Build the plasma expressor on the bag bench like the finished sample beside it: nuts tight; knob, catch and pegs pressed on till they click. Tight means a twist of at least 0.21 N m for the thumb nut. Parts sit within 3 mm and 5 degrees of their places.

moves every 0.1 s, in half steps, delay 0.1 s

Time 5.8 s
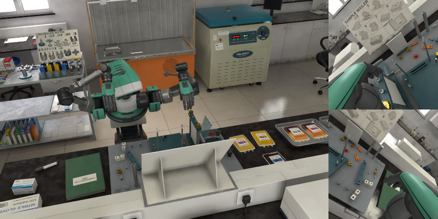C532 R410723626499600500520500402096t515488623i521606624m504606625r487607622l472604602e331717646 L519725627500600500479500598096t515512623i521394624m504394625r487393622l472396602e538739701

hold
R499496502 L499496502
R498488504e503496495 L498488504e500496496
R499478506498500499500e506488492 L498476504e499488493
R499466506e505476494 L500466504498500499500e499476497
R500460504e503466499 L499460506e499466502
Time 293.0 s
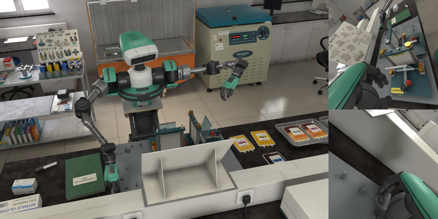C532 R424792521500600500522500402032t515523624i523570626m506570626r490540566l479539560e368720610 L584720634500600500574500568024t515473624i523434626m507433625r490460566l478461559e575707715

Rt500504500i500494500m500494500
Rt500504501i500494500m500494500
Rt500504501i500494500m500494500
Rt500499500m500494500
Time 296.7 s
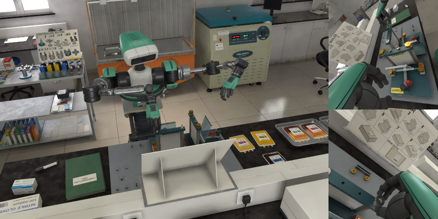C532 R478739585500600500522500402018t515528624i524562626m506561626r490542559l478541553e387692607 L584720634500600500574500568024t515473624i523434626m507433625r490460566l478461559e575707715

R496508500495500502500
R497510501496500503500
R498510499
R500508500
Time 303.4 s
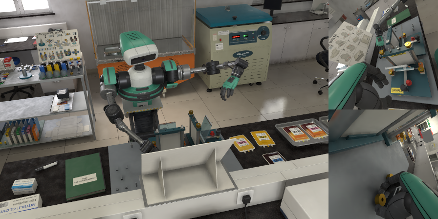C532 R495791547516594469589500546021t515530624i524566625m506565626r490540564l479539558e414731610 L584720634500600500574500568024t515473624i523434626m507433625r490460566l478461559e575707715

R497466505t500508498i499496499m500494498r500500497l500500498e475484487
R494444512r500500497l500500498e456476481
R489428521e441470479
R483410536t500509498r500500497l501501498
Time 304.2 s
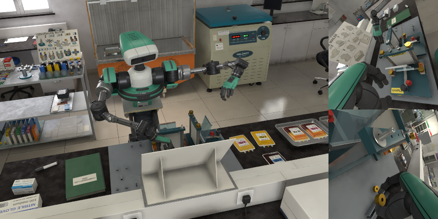C532 R490764559516594468589500546021t515529625i524566625m506565626r491540558l479541553e394721605 L584720633500600500574500568024t515473624i523434626m507433625r490460566l478461559e575707715

R468392569r499501499l500501499e440446503
R468396569e448450505
R469402568e456458506
R471416564r500502499e461464509
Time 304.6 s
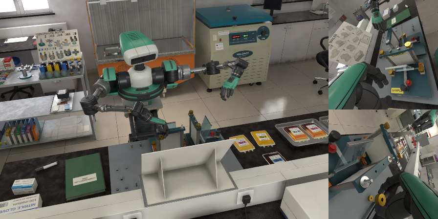C532 R484744573516594468589500546021t515529625i523566625m507564626r490541557l478542551e381711606 L584720634500600500574500568024t515473624i523434626m507433625r490460566l478461559e575707715

R475432557e468468510
R480462548
R483490536
R491512522502500501500
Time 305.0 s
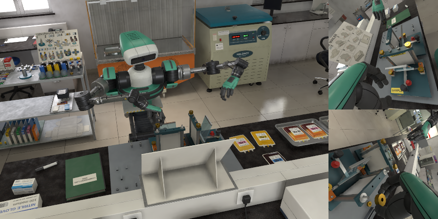C532 R479733584516594469589500546021t515529625i523566625m507564626r490543556l478542551e374705608 L584720634500600500574500568024t515473624i523434626m507433625r490460566l478461559e575707715

R495522509
R499520502
R500508500
hold
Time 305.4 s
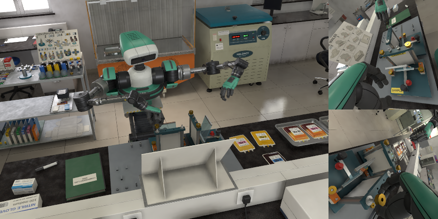C532 R478736586515594469589500546021t515529625i523566625m507564626r490543556l478542551e372707608 L584720633500600500574500568024t515473624i523434626m507433625r490460566l478461559e575707715

hold
R501502498508500502500
R500506496514500503500
R500510496512500502500
R499510497
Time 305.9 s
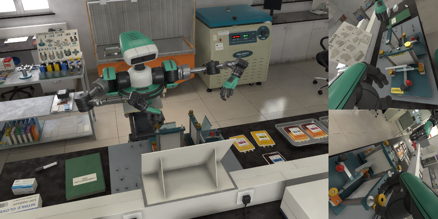C532 R478737586514596475589499546021t515529625i523566625m507564626r490543556l478542551e373707608 L584720634500600500574500568024t515473624i523434626m507433625r490460566l478461559e575707715

R499508502
R499506502
R499504502
hold
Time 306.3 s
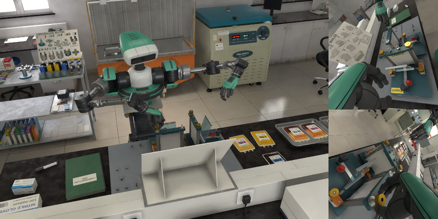C532 R478739586514596476589498546021t515529625i523566625m507564626r490543556l478542551e373708608 L584720634500600500574500568024t515473624i523434626m507433625r490460566l478461559e575707715

R500500500
hold
hold
R500508500
R500516500t500509498i500496499m500495499
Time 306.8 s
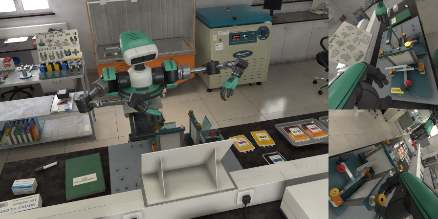C532 R478739586514596476589498546021t515529625i523566625m507564626r490543556l478542551e373708608 L584720634500600500574500568024t515473624i523434626m507433625r490460566l478461559e575707715

R500514500t500503499i500499499m500498499
Rt500499500i500501500m500501500
Rt500499500i500502500
Rt500498500i500502500m500502500
Rt500498500i500503500m500503500
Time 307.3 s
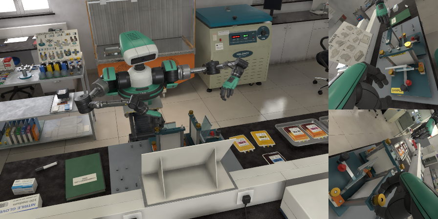C532 R478742586514596476589498546024t515527625i524567625m507566626r490543556l478542551e373710608 L584720634500600500574500568024t515473624i523434626m507433625r490460566l478461559e575707715

Rt500494499i500506500m500506499r500499501l500499501
R499500502t500495499i500503500r500499502l500500503
Rt500497500m500503500r500498506l500498505
Rr500499504l500499503
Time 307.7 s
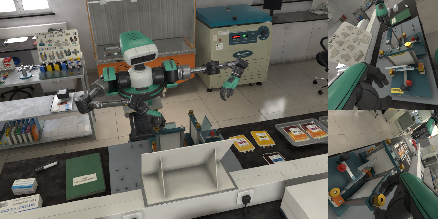C532 R478742586514596476589498546035t515522624i524572625m507571625r490542558l478541553e373710608 L584720634500600500574500568024t515473624i523434626m507433625r490460566l478461559e575707715

R500500500r500497504l501497504
Rr500498503l501499503
Rr500499503l501499503
hold
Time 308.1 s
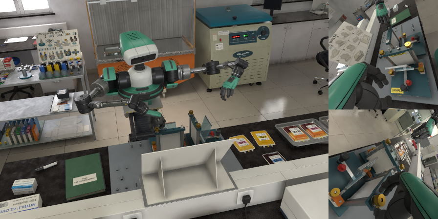C532 R478742586514596476589498546035t515522625i524572625m507572625r490539563l479539558e373710608 L584720634500600500574500568024t515473624i523434626m507433625r490460566l478461559e575707715

Rr500501501l500500501
Rr500501501
R500488500r500501501 L492504489500496500500t500506500i500494500m500495500
R500468500r500501501 L480512469500488500500t500509500i500491500m500492500
R491450500500502500500r500500501e497474501 L464520443500474500500
R474444498502508501500e484472505 L452528423500460500500
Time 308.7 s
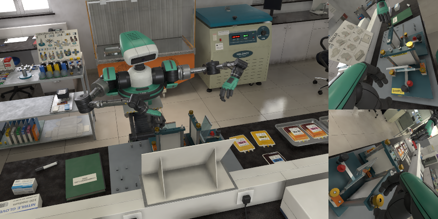C532 R478739586514596476589498546035t515522625i524572625m507572626r490540565l479539559e373709608 L583721631500600500571500570033t515477624i523429626m507429625r490460566l478461559e575707715

R446448495505514503500e460472515 L443534410500446500500
R418454493507522504500 L438536402498436499500
R393462489509528505500 L436536401498428499500
R378476491512532504500 L438536407497426501500
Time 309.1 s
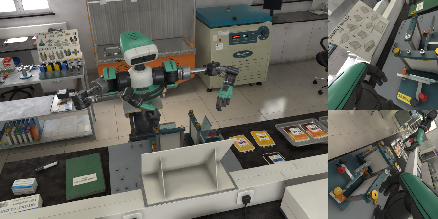C532 R469729585511597477593498538035t515522625i524572625m507572626r490540566l479539559e366703610 L573727614500600501544499590041t515481624i523425626m507425625r490460566l478461559e576707711

R373482488513534505500 L441534411497426501500
R371486487513536505500 L445534415498426499500
R371488487514536503500e421498565 L446534418498424499500e498492413
R371488487514536503500e428496569 L447534420498424499500
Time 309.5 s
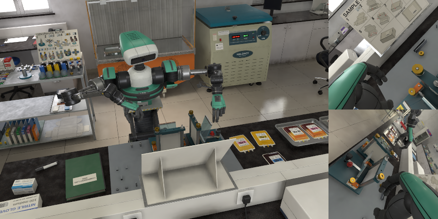C532 R444725583504599484599498515035t515522625i524572625m507572626r490540566l479539559e349704621 L561735596499600501495499600041t515481624i523425626m507425625r490460566l478461559e576707700

R371488487514534503500 L447534425496424498500
R371488487512532502500 L445540428498426499500
R373492488513532500500 L442548434498426499500
R375492489512528499500 L439552439501424498500
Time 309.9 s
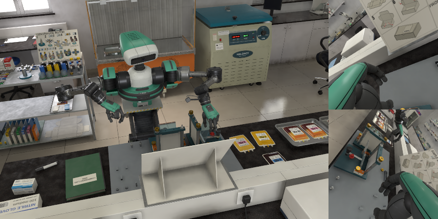C532 R418723581500600492600499491035t515522625i524572625m507572626r490540566l479539559e336704635 L551742581499600500446500584041t515481624i523425626m507425625r490460566l478461559e573705679

R386492490509524500500 L434558445501424498500
R399494490506518501500 L430562448498426499500
R422494493506512501500 L427570449498426499500e405522388
R444496496504508500500 L424574447500426500500
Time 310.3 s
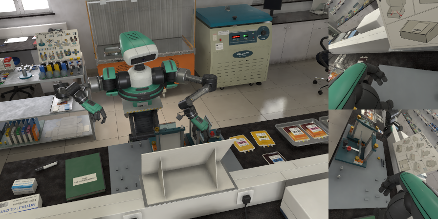C532 R395721579500600498597499474035t515522625i524571625m507572625r490540566l479539559e329706646 L538753570500600500412500547041t515481624i523425626m507425625r490460566l478461559e560708655

R466496496 L424578447500428500500
R483498498 L423586449500434500500
L434586459498444499500
L452580471498458499500
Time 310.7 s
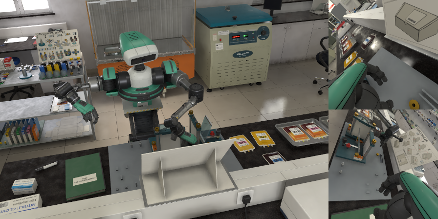C532 R387721578501600500596500470035t515522625i524571625m507572626r490540566l479539559e327706649 L524768559500600499400500500041t515481624i523425626m507425625r490460566l478461559e535715635

L473566482498472499500
R502498501500502500500 L489552492
L496534498498494499500
hold
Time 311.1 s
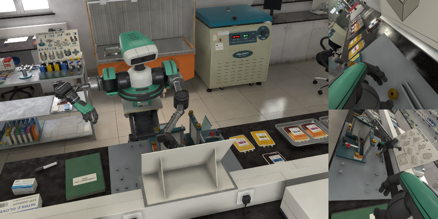C532 R387721578500600501595500470035t515522625i524571625m507572625r490540566l479539559e327706649 L517782554501600499402501478041t515481624i523425626m507425625r490460566l478461559e515723630

L501504498500500500500
hold
hold
L500512500
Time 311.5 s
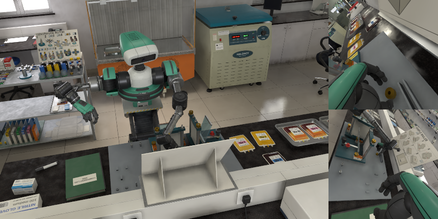C532 R387721578500600500595500470035t515522625i524571625m507572625r490540566l479539559e327706649 L517784554501600499403501478041t515481624i523425626m507425625r490460566l478461559e513724630

L500526500
L500532500
R500500500 L500526500t500496500i500503500m500503500
L500516500t500494500i500506500m500505500
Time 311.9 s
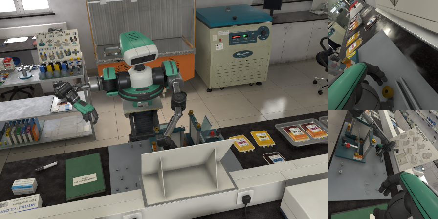C532 R387721578500600500595500470035t515522625i524571625m507572625r490540566l479539559e327706649 L517788554501600499403501478041t515481624i523425626m507425625r490460566l478461559e511725630

Lm500505500
Lt500495500i500506500m500505500
Lt500496500i500506500m500505500
Lt500496500i500506500m500505500
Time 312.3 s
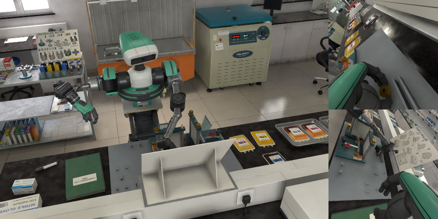C532 R387721578501600500595500470035t515522625i524571625m507572625r490540566l479539559e327706649 L517790553501600499403501478029t515475624i523431626m507431625r490460566l478461559e510726630

Lt500496500i500506500m500505500
Lt500501500i500506500m500501500
Lt500496499i500502499m500502499
Lt501491497i499503498m499503498r500500498l500499498
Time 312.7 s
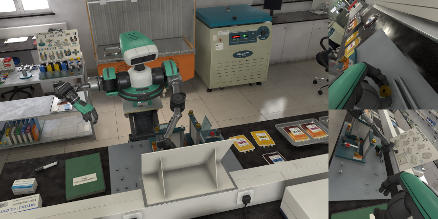C532 R387721578501600501595500470035t515522625i524571625m507572625r490540566l479539559e327706649 L517790553501600499403501478023t515474625i524437626m507435626r490460566l478461559e510726630

Lt501487497i499503498m499504498r500500497l501500497
Lt501491498i499503499m500503499l501499497
L499496502i500504499m500504499r500500497l501499497
L498482504500502500500r500500497
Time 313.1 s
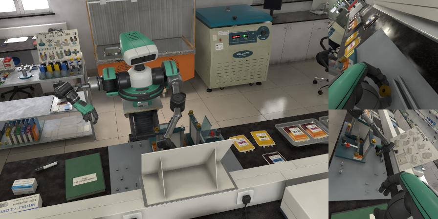C532 R387721578500600501595500470035t515522625i524571625m507572626r490540566l479539559e327706649 L517790553501600499403501478021t515472624i524437625m506435625r490460564l479461557e510726630

L497464505500504500500i499505499l500500498
L496442512500512500500r500500497l500500498e559468504
L494424520502520501500t500492498m500505498l500500498
L495404536502532501500t500491498r500499497l500499498
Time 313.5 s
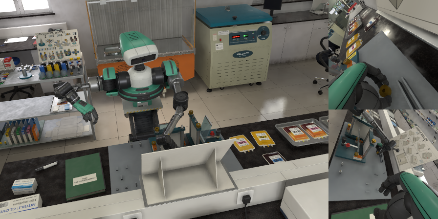C532 R387721578501600501595500470035t515522625i524571625m507572625r490540566l479539559e327706649 L516784555501600499402501481021t515472624i524437626m506435625r490460560l479460554e516724630

L494392551501542503500t501490498i499506498l500499498
L498384564499556502500t501489497m500505498r500499498e616432547
L501386572500566500500l500499499e611422560
L502394575501572498500r499499499e601430570
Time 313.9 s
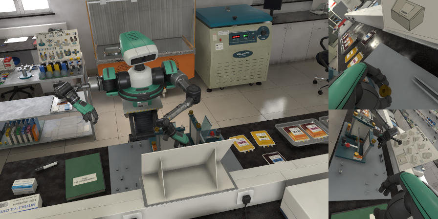C532 R387721578501600501595500470035t515522625i524571625m507572625r490540566l479539559e327706649 L515764564501600499400501509021t515472624i523437625m506436625r490459558l478459552e537713637

L502400575502572501500e587448575
L503402572502572501500e581456583
L504408570502572501500r500499499
L504418565502566501500
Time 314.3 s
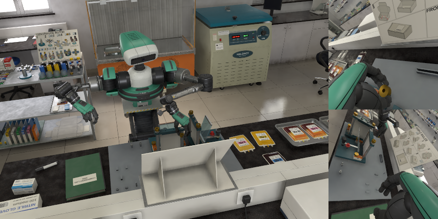C532 R387721578501600501595500470035t515522625i524571625m507572626r490540566l479539559e327706649 L515745579500600499416501554021t515472624i523437625m506436625r490458557l478458551e556702651

L503434560503558499500
L501464550503548499500
L501492537500536500500
L501516521500522500500
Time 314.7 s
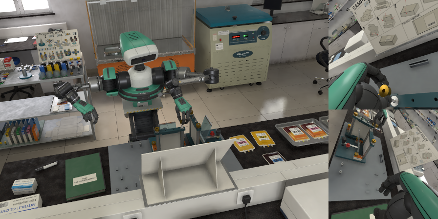C532 R387721579501600501595500470035t515522625i524571625m507572626r490540566l479539559e327706649 L516732592501600500445501583021t515472624i523437625m506436625r490457556l478458551e566699666

L502524510
L501520503502502501500
L500508500
hold
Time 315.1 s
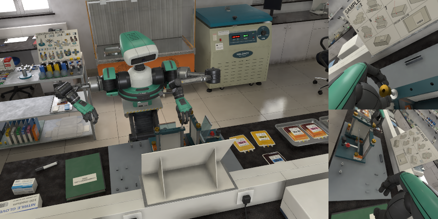C532 R387721578501600501595500470035t515522625i524571625m507572626r490540566l479539559e327706649 L516736594500600500453500588021t515472624i523437625m506436625r490457556l478458551e569701670

hold
hold
L498502499501500498500
L496506498
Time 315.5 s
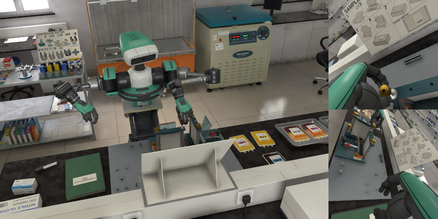C532 R387721578500600500595500470035t515522625i524571625m507572625r490540566l479539559e327706649 L516736594500600500453500588021t515472624i523437625m506436625r490457556l478458551e569701670

L496510498499500497500
L500510500
L501508503
L501506503
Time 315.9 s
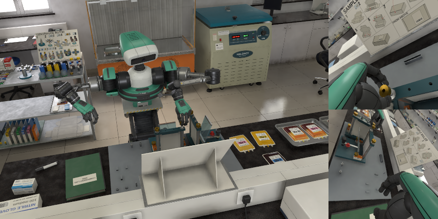C532 R387721578501600501595500470035t515522625i524571625m507572625r490540566l479539559e327706649 L515738594502600500453501588021t515472624i523437625m506436625r490457556l478458551e568702669

hold
L500502500
hold
hold
hold
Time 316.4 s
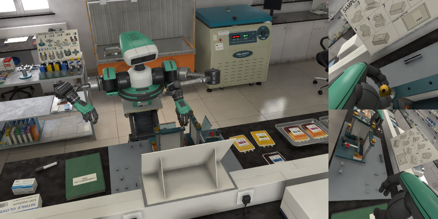C532 R387721578501600501595500470035t515522625i524571625m507572625r490540566l479539559e327706649 L515739594502600500453501588020t515472624i523437625m506436625r490457556l478458551e569702670

L500508500
L500518500t500492498i500504499m500504499
L500516500t500497500i500501500m500501500
Lt500501500i500499500m500499500
Lt500501500i500499500m500499500
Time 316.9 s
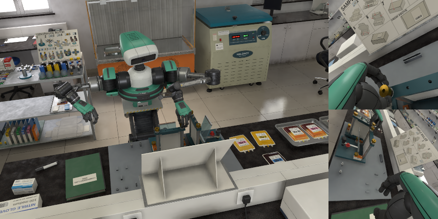C532 R387721578500600501595500470035t515522625i524571625m507572625r490540566l479539559e327706649 L515741594502600500453501588021t515472624i524437625m506435625r490457556l478458551e569703670

Lt500502500i500498500m500498500
Lt500502500i500497500m500498500
Lt500504500i500494500m500495500r500501501l500501501
Lt500503500r500502504l500500503
Li500496500r500501504l501502505
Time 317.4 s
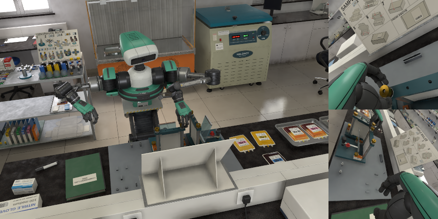C532 R387721578501600500595500470035t515522625i524571625m507572625r490540566l479539559e327706649 L515741594502600500453501588028t515476624i524433626m506432625r490458556l478458551e569703670

Lr500501507l500501503
Ll501502505
Lr500501505
Lr500500502
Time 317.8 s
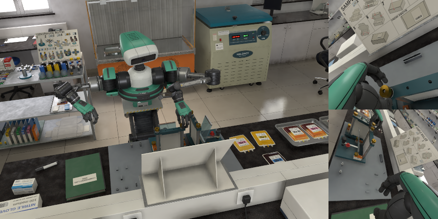C532 R387721578500600500595500470035t515522625i524571625m507572625r490540566l479539559e327706649 L515741594502600500453501588034t515478624i524429626m506429626r490460563l478460556e569703670

Lr500500501l500500502
Ll500500501
hold
R515500501500496500500t500499500i500501500m500501500 L502500501500510500500t501499500i500501500m500501500
R538500504500492500500 L504502502499528502500
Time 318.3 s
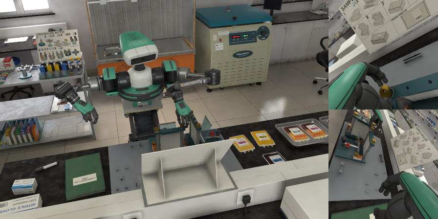C532 R387721578501600500595500470035t515522625i524571625m507572625r490540566l479539559e327706649 L515741594502600500453501588034t515478624i524429626m506429626r490460566l478461559e569703670

R571502507500486500500 L504502502499534502500e516504535
R595502509500480500500e523490451 L504500502499522502500
R617504509500470500500e539490434
R628504510500464500500e552486421 L500500500
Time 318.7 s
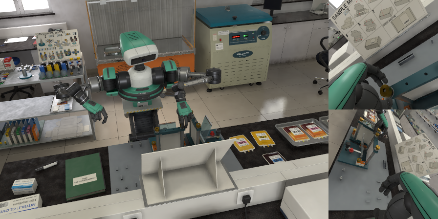C532 R402721580500600501598500481036t515521625i524572625m507572626r490540566l479539559e330706643 L516742594501600500469501595032t515477624i524430626m506430626r490460566l478461559e571704675

R634508511500458500500e565490414
R636506512500454500500e577490414
R636506512499450497500e590490414
R636504512499450497500
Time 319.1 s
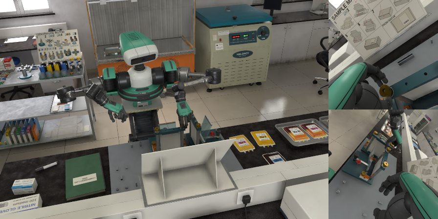C532 R429722582499600501599501510037t515521625i524572625m507573626r490540566l479539559e342703627 L516742594501600500469501595032t515477624i524430626m506430626r490460566l478461559e571704675

R636508512498450499500
R636510512500450500500
R634514511500452500500e630496446
R630520511501456498500e629496461
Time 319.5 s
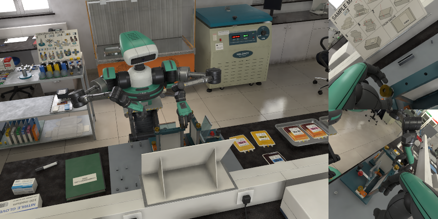C532 R455724584499600501590500544037t515521625i524572625m507573626r490540566l479539559e365702611 L516742594501600500469501595032t515477624i524430626m506430626r490460566l478461559e571704675

R612528511498462499500
R588538509498468499500
R555544506498478499500
R528542503499488497500
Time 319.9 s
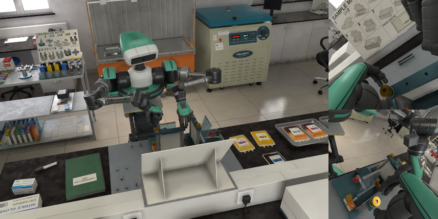C532 R476730585499600500576501565037t515521625i524572625m507573626r490540566l479539559e389703605 L516742594501600499469501595032t515477624i524430626m506430626r490460566l478461559e571704675

R509532500
hold
hold
hold
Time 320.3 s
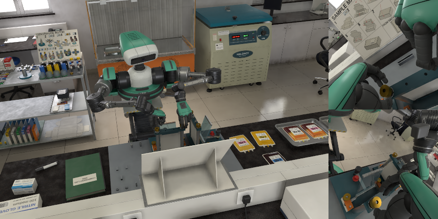C532 R479736585500600500574500568037t515521625i524572625m507573626r490540566l479539559e392706604 L516742594501600500469501595032t515477624i524430626m506430626r490460566l478461559e571704675

R499514502t500502500i500498500m500498500 Lm500499500
R499528502499502502500t500506499m500497499
R498534499t500502500m500499500 L500500500502500501500
R500524500t500503500i500498500m500497500 Lt500498500i500503500m500504500
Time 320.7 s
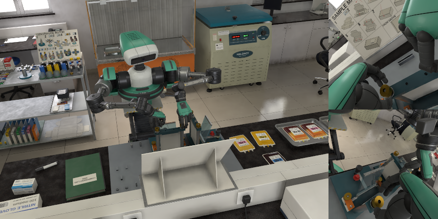C532 R479739586499600500574501567031t515524624i524571625m507570625r490540566l479539559e392707604 L516742594500600500469501595032t515477624i524430626m506429626r490460566l478461559e571704675

R500516500t500504500i500496500m500495500e496502500 Lt500495500i500506500m500506500
R499506502500506500500i500496500e488496501 L500500500500506500500
R498500499500546500500t499500500i500496500m500496500e455492504 L499500502502544501500t500496500m500503500
R500498500500590500500t500503499i499500500m499500500 L499500502502588501500t500497499i500501499m500501499
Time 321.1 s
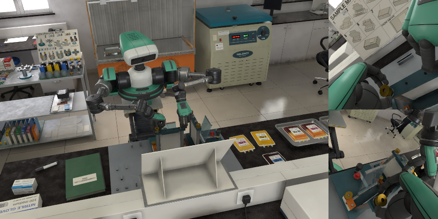C532 R478742585499600500577501564025t515527625i524567625m507566625r490540566l479539559e391708604 L516742594500600500473500596024t515474624i524435626m506434626r490460566l478461559e571704675

R499498502498612499500t501508498i499499499m499498499r500501498l500501499 L502498501499612502500t500492498i499504499m500503498r500500498l501499498
R501498503499614497500t501513497i499496499m500495498r500500497l501500497e425464518 L502498501499614502500t501488496i499507498m500506497r500500497
R501498503499610497500t502513497i500495499l501501497 L500498500498612504500t500489497l501500497
R502498501501608498500i500494499m500494498r500500497 L500498500498610504500t500489497i499508498m500507498r500500497l500500498e496508482
